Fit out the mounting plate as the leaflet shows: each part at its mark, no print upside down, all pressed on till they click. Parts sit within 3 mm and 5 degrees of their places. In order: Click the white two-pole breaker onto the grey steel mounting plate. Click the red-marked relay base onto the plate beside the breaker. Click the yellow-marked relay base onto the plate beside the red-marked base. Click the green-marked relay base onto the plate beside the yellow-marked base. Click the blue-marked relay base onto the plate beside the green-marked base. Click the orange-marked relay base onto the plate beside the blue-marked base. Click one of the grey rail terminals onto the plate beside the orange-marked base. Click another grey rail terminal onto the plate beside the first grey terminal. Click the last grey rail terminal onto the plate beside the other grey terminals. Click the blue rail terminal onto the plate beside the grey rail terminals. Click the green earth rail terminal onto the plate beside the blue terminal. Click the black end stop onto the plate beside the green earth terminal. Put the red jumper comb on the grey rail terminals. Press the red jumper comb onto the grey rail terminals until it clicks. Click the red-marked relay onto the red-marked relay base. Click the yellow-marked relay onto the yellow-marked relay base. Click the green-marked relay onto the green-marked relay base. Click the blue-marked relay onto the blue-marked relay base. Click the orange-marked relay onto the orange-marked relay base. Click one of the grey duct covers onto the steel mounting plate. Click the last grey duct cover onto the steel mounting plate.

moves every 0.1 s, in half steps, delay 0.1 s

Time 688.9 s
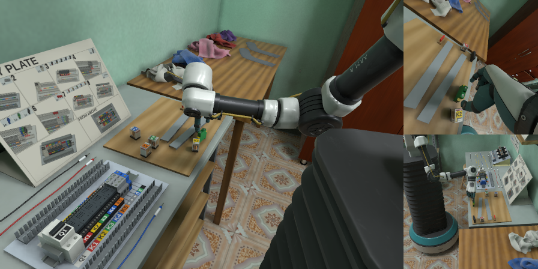C535 R514616432500600500549500587035t516512624i515582625m506543574r490540566l478539559e579571385

R500508500502502500500t500506500i500494500r500500499l501500499
R498518498t499500500i500499500r500501500l501500500
R498526498t500507500i500493500m500500499r500500499l500500499
R498528498t500499500i500501500m500500501r500500501l500500501
R500520498t500499500m500500501
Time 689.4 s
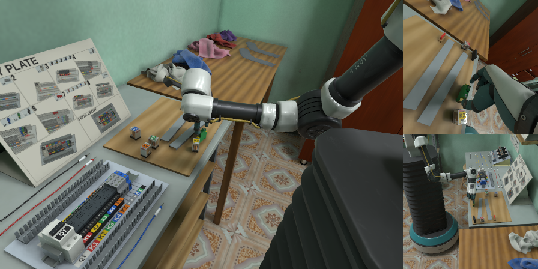C535 R514620432500600500549500587028t515517625i515576625m506543573r490540566l479539559e578571384

R500512498
hold
R500500498r500500499
R500498498
hold
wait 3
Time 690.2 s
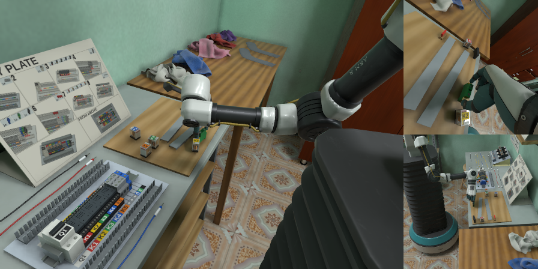C535 R514623432500600500549500587032t515514624i515579625m506543575r490540566l479539560e578572382

R498496496
hold
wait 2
Rt500512500i500488500
hold
Rt500512500i500488500
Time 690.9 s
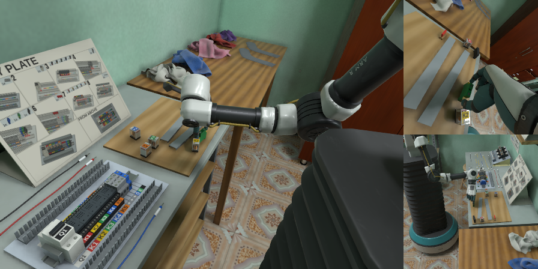C535 R514623432500600500549500587028t515517625i515576625m506543575r490540566l479539560e578572382

Rt500502499i500498499
Rt501508498i501492498m500500497r500501498l500501498
Rt501515496i502485496r500500497l501500497
Rt501516496i502485496m500500497r500500497l501500497
Rt501518496i502482496m500500497r500500497l501500497
Rt501517496m500500497r500500497
